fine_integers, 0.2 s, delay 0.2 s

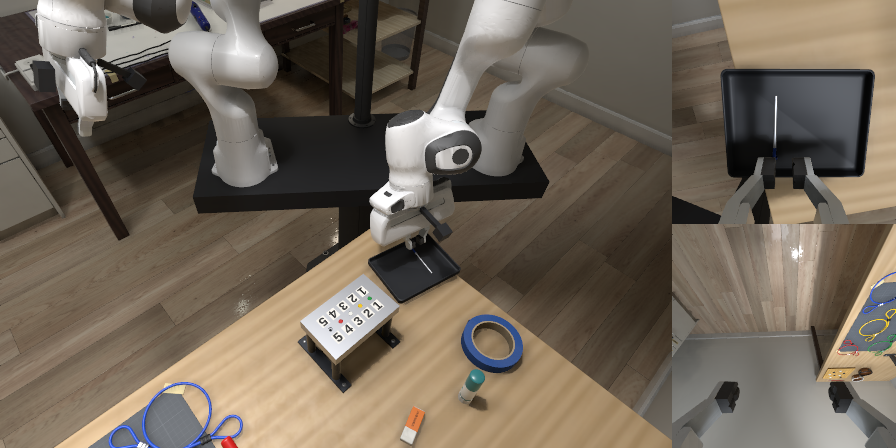R 370 -560 382, 21 -31 -93, 82 57 0, 80. L 416 53 62, 30 14 -94, 44 -90 1, 14. Camera 1019 -168 799, -67 5 -74, 7 100 0
36990,-55970,38231,12944,24733,-2557,8000,41648,5319,6188,-29471,-6931,-5111,1443

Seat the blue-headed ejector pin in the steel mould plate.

36997,-55971,38222,12939,24730,-2563,8000,40656,6083,4428,-29337,-6367,-6040,1443
